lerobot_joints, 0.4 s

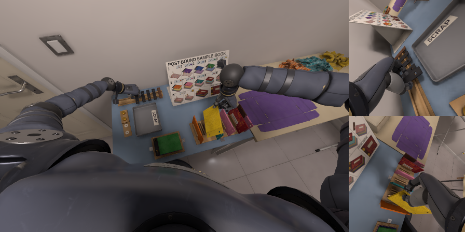R joints 88 33 -103 110 75 -90 149, 462 -120 234, -13 34 -93, 30 -88 -37, 0, tips 15 39 124, 22 54 125, 8 54 125, -10 40 63, -20 38 55. L joints 32 56 -54 69 106 -40 -82, 533 393 50, 18 10 -98, -47 88 0, 10, tips 15 -29 124, 15 -65 125, 7 -43 68, -10 -41 61, -22 -41 54. Torso joints 844. Base. Head 13 63. Camera 113 15 735, 44 10 -89, 23 -97 0
{"right_j1.pos": 87.5, "right_j2.pos": 33.3, "right_j3.pos": -103.4, "right_j4.pos": 109.8, "right_j5.pos": 75.3, "right_j6.pos": -90.4, "right_j7.pos": 149.2, "right_grip.pos": 0, "right_thumb_x.pos": 14.8, "right_thumb_y.pos": 39.2, "right_thumb_z.pos": 124.1, "right_index_x.pos": 21.5, "right_index_y.pos": 54.3, "right_index_z.pos": 125.0, "right_middle_x.pos": 8.2, "right_middle_y.pos": 53.9, "right_middle_z.pos": 125.3, "right_ring_x.pos": -9.6, "right_ring_y.pos": 40.1, "right_ring_z.pos": 62.6, "right_little_x.pos": -20.4, "right_little_y.pos": 38.2, "right_little_z.pos": 54.5, "left_j1.pos": 31.7, "left_j2.pos": 56.3, "left_j3.pos": -54.3, "left_j4.pos": 68.8, "left_j5.pos": 105.5, "left_j6.pos": -40.0, "left_j7.pos": -82.4, "left_grip.pos": 10, "left_thumb_x.pos": 14.9, "left_thumb_y.pos": -29.0, "left_thumb_z.pos": 124.3, "left_index_x.pos": 15.1, "left_index_y.pos": -64.8, "left_index_z.pos": 125.2, "left_middle_x.pos": 6.6, "left_middle_y.pos": -43.2, "left_middle_z.pos": 67.7, "left_ring_x.pos": -10.4, "left_ring_y.pos": -41.2, "left_ring_z.pos": 60.7, "left_little_x.pos": -21.8, "left_little_y.pos": -40.5, "left_little_z.pos": 54.4, "t1.pos": 844.0, "forward.pos": 0.0, "left.pos": 0.0, "turn_left.pos": 0.0, "pan.pos": 13.4, "tilt.pos": 63.0}

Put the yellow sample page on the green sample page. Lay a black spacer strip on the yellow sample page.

{"right_j1.pos": 80.4, "right_j2.pos": 50.7, "right_j3.pos": -96.1, "right_j4.pos": 114.8, "right_j5.pos": 83.8, "right_j6.pos": -73.5, "right_j7.pos": 141.5, "right_grip.pos": 0, "right_thumb_x.pos": 18.9, "right_thumb_y.pos": 70.4, "right_thumb_z.pos": 108.5, "right_index_x.pos": 19.9, "right_index_y.pos": 39.6, "right_index_z.pos": 118.5, "right_middle_x.pos": 4.4, "right_middle_y.pos": 37.5, "right_middle_z.pos": 115.8, "right_ring_x.pos": -9.7, "right_ring_y.pos": 40.2, "right_ring_z.pos": 62.9, "right_little_x.pos": -20.4, "right_little_y.pos": 38.2, "right_little_z.pos": 54.2, "left_j1.pos": 22.8, "left_j2.pos": 68.0, "left_j3.pos": -59.8, "left_j4.pos": 94.5, "left_j5.pos": 94.7, "left_j6.pos": -22.7, "left_j7.pos": -72.7, "left_grip.pos": 0, "left_thumb_x.pos": 15.0, "left_thumb_y.pos": -33.0, "left_thumb_z.pos": 123.2, "left_index_x.pos": 15.3, "left_index_y.pos": -60.8, "left_index_z.pos": 124.3, "left_middle_x.pos": 6.6, "left_middle_y.pos": -43.3, "left_middle_z.pos": 67.7, "left_ring_x.pos": -10.5, "left_ring_y.pos": -41.4, "left_ring_z.pos": 60.6, "left_little_x.pos": -21.3, "left_little_y.pos": -40.4, "left_little_z.pos": 54.7, "t1.pos": 844.0, "forward.pos": 0.0, "left.pos": 0.0, "turn_left.pos": 0.0, "pan.pos": 13.4, "tilt.pos": 63.0}
